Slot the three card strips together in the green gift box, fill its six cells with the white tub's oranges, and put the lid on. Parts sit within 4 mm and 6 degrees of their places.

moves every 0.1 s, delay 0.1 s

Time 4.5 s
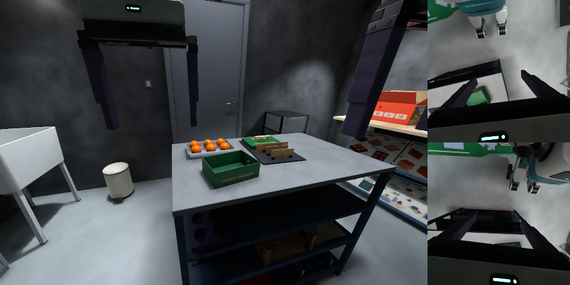C521 R566516300500600500401500484128e606484247 L475518315500600500401500484128e447480251 E491521

hold
B500500497
B500500489
B500500477
L501500500 B500500466
R501500499 B500500456
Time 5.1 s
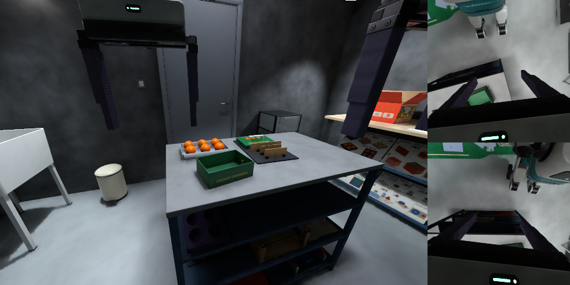C521 R566516300500600500401500484128e605484248 L475518315500600500401500484128e447480251 E491521

L501500500 B500500446
B500500438
R501500500 L501500500 B500500432
B500500428
B500500425
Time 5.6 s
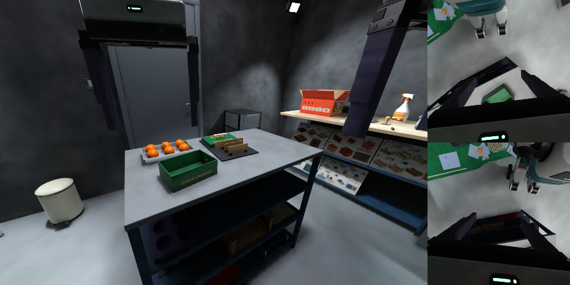C521 R567516299500600500401500484128e605484249 L475518315500600500401500484128e446480250 E491521

B500500423
B500500423
B500500424
B500500428
B500500434
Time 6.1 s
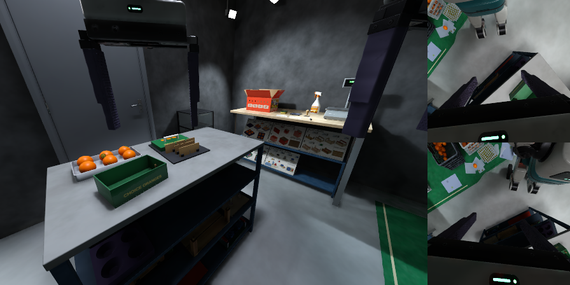C521 R567516299500600500401500484128e605485249 L475518315500600500401500484128e447480250 E491521

B500500441
B500500449
B500500458
B500500468
L499500500 B500500479
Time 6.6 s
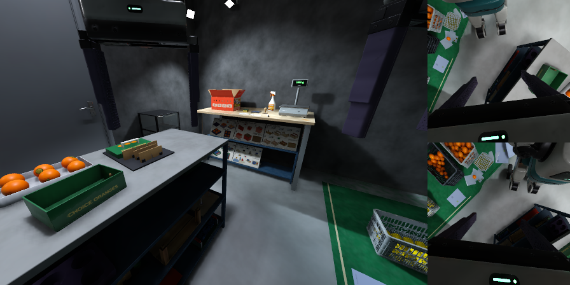C521 R567516299500600500401500484128e606485248 L475518315500600500401500484128e447481251 E491521

R499500500 B500500491
R498500501 B505500499
L499500500 B514500501
B526500500
B537500499
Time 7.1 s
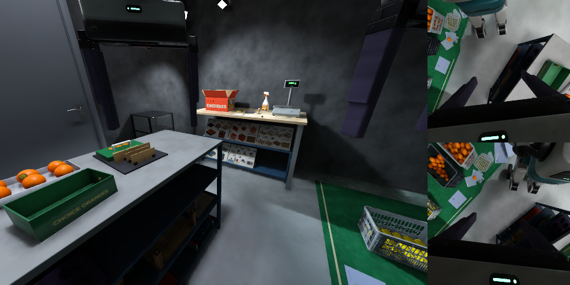C521 R566516300500600500401500484128e606484246 L475518315500600500401500484128e448480250 E491521

B547500499
B554500500
B560500500
B563500499
B564500499
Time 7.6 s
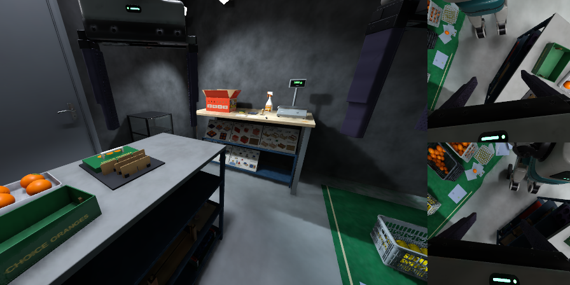C521 R566516300500600500401500484128e606484243 L475518315500600500401500484128e448480248 E491521

B563500500
B560500500
B554500500
B547500499
B538500499
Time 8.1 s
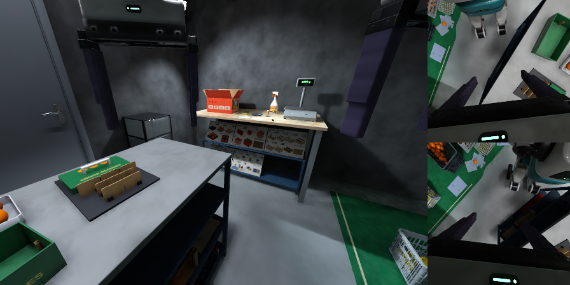C521 R566516300500600500401500484128e606484244 L475518315500600500401500484128e448480249 E491521

B528500500
B516500500
B505500501
R501499498 B500500504
B499500510
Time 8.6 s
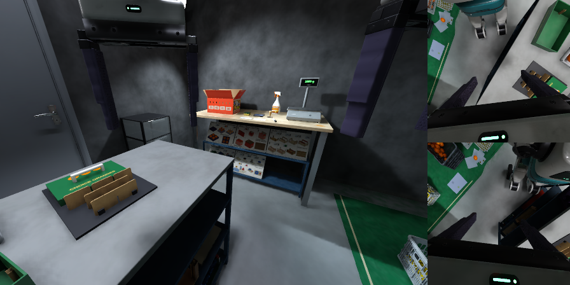C521 R566516300500600500401500484128e606484246 L475518315500600500401500484128e447480252 E491521

B500500516
B501500522
R499500500 B501500528
L499500500 B500500534
B500500539
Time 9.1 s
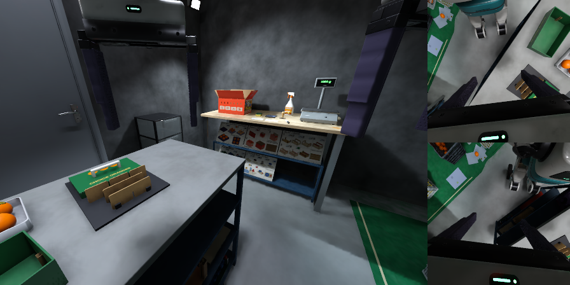C521 R566516300500600500401500484128e606484245 L475518315500600500401500484128e448480252 E491521

B500500544
B500500549
B500500555
B500500559
L499500500 B500500563
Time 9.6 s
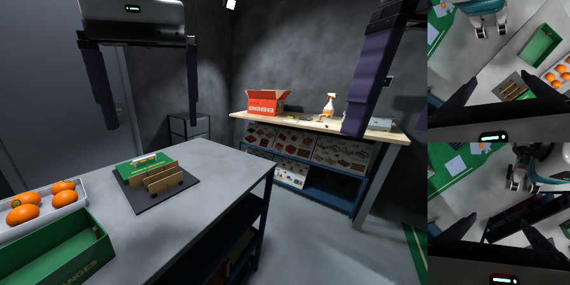C521 R566516300500600500401500484128e606484244 L475518315500600500401500484128e448480253 E491521

B500500567
R499500501 B500500571
B500500574
B500500577
L500500499 B500500579
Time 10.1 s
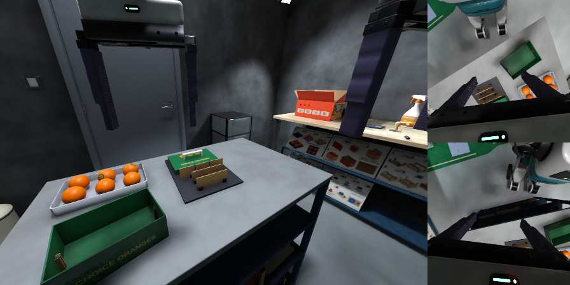C521 R566516300500600500401500484128e606484244 L475518315500600500401500484128e448480253 E491521

B500500581
B500500582
B500500583
B500500584
B500500585
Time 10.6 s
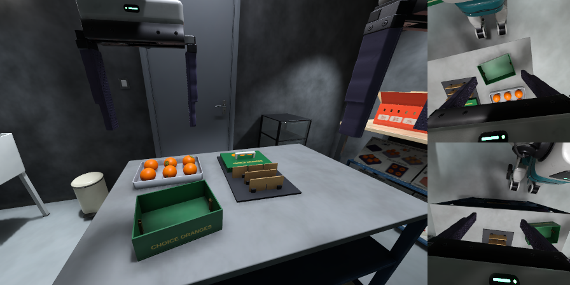C521 R566516300500600500401500484128e606484243 L475518314500600500401500484128e448480253 E491521

B500500584
B500500583
B500500582
B500500581
B500500578
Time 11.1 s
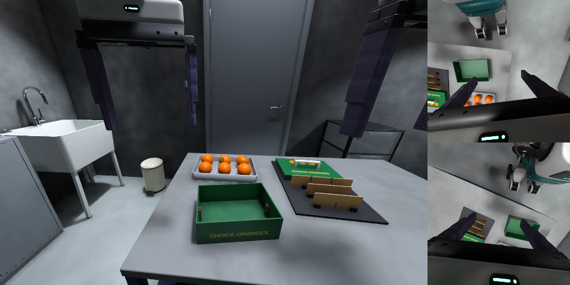C521 R566516300500600500401500484128e606484244 L475518314500600500401500484128e448480253 E491521

B500500576
B500500573
B500500570
B500500566
B500500562
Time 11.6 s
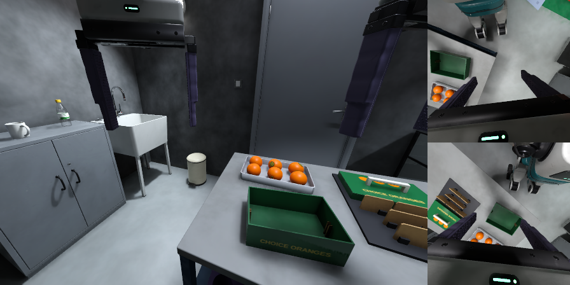C521 R566516300500600500401500484128e606484244 L475518314500600500401500484128e448480253 E491521

B500500558
B500500554
R501500499 B500500549
B500500543
L501500500 B500500538
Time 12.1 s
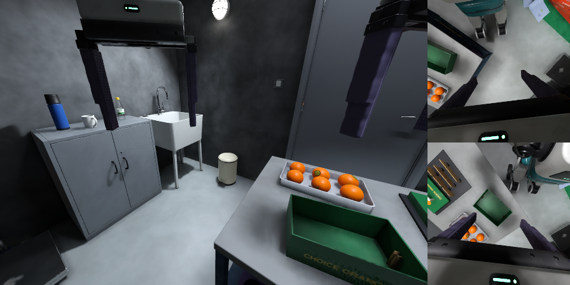C521 R566516300500600500401500484128e606484245 L475518314500600500401500484128e448480252 E491521

B500500532
B500500526
B500500521
B500500515
R501500500 L501500501 B500500508
